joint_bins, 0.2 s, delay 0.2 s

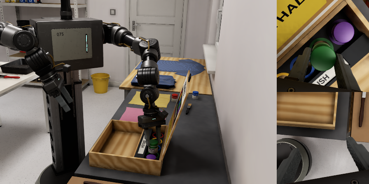R joints 116 38 -122 113 -39 9 102, 539 -160 274, 19 44 -88, 91 -42 -1, 80. L joints 86 8 -109 51 -61 0 128, 702 153 96, 24 -3 -97, -12 -99 0, 41. Torso joints 732. Base. Camera 1540 -438 693, -80 49 -34, 51 86 2

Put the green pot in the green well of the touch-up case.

128 128 128 128 128 128 128 185 123 126 127 122 132 128 125 83 128 128 128 128
